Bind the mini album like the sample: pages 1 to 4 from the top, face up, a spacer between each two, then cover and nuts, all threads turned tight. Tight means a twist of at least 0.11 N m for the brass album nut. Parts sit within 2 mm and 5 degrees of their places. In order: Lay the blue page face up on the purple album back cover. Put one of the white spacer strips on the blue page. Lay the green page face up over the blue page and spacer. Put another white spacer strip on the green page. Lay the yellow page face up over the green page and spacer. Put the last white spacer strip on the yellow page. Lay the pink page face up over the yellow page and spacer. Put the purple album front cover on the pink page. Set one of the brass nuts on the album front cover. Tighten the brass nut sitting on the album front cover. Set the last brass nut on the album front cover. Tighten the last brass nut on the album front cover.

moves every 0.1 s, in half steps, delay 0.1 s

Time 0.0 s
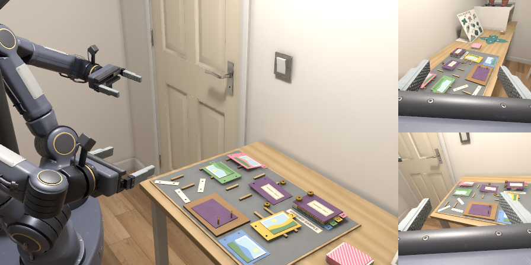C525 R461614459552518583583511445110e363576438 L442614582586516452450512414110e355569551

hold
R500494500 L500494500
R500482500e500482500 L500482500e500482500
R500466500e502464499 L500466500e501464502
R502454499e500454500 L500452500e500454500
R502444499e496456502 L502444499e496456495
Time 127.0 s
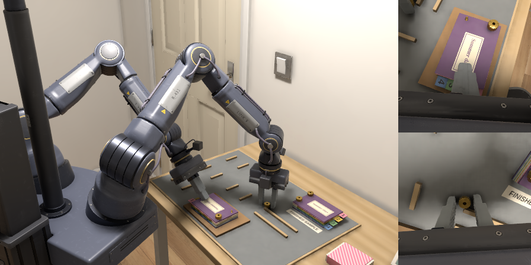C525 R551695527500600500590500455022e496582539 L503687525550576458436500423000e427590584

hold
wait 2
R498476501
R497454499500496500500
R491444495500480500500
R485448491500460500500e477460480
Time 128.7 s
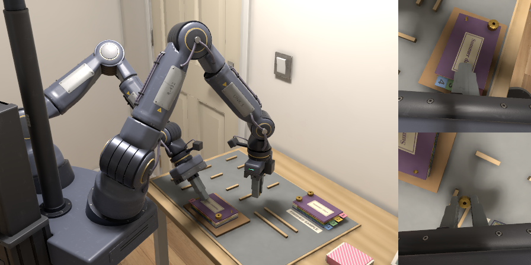C525 R541681521500600500539500592018e493560515 L503687525550576458436500423000e427590584

R476490487500392500500
R476492487500392500500
R477492489500394500500e501488460
R476492487500396500500e498490463
R476492487500394500500
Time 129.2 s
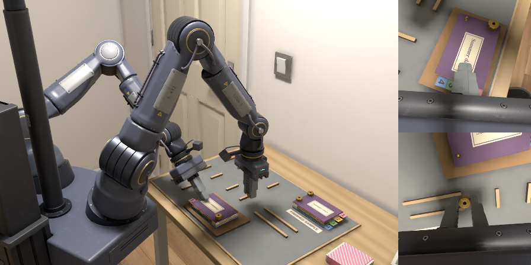C525 R536679518500600500446500584018e494555501 L503687525550576458436500423000e427590584

R475492485500392500500
R476492487500392500500
R477492489500394500500
R477492489500394500500
R477494489500394500500
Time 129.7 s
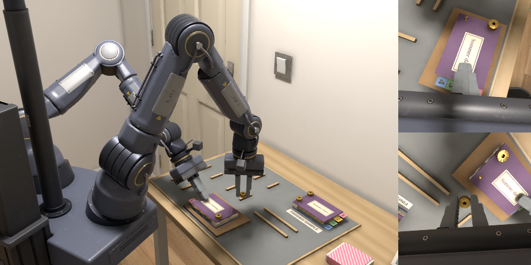C525 R529677514500600500400500493018e493553488 L503687525550576458436500423000e427590584

R479496488500394500500
R482496490500394500500
R483496492500394500500
R483498492500400500500
R482504489500428500500
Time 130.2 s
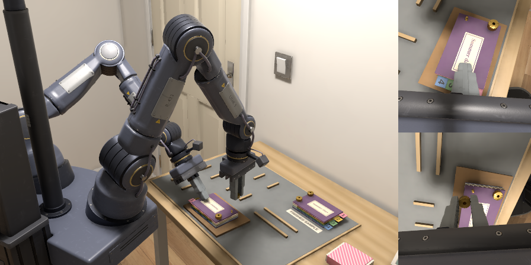C525 R525676512500600500442500419018e493552482 L503687525550576458436500423000e427590584

R480508490500462500500
R486506493502486499500
R492502497
R497500499500500500500
hold
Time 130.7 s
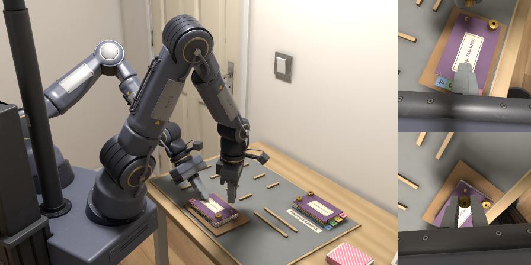C525 R522678510500600500473500404018e493552480 L503687525550576458436500423000e427590584

R499500498500494500500
R499508498500470500500
R497518499500442500500
R499526498500420500500
R498528496500412500500
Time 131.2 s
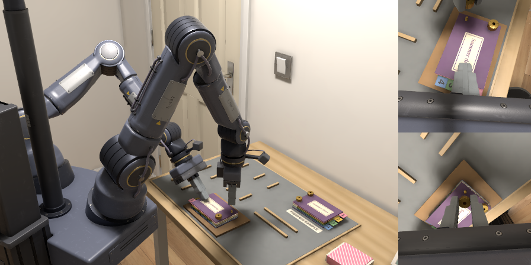C525 R522680510500600500494500400018e495553481 L503687525550576458436500423000e427590584

R498524496502432499500
R497516499502464499500
R497514499499484498500
R497512499
R497506499500500500500
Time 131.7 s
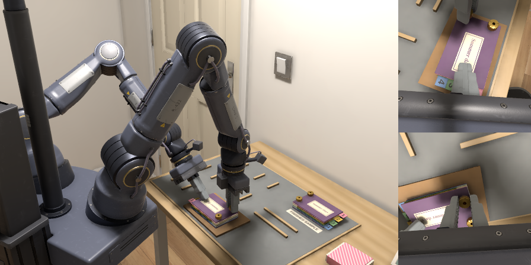C525 R522686509500600500542500409018e500557482 L503687525550576458436500423000e427590584

hold
hold
R500500500500548500500
R498500501500594500500e490496527
R498500501500614500500
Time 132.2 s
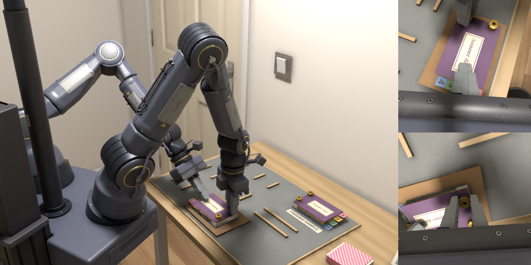C525 R522687509500600500531500405018e501557484 L503687525550576458436500423000e427590584

R498500501500618500500
R498500501500620500500
R498500501499618498500
R498500501500618500500
R498500501500618500500e488498536
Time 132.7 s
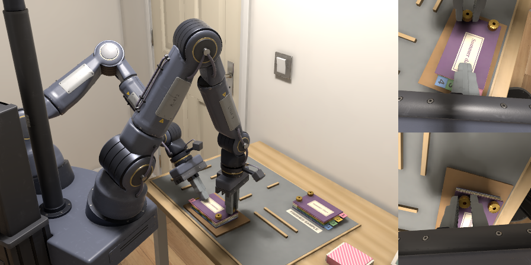C525 R522687509500600500433500426018e498556491 L503687525550576458436500423000e427590584

R498500501500618500500
R498500501500616500500
R498500501500620500500
R500500500500616500500
R500500500500618500500
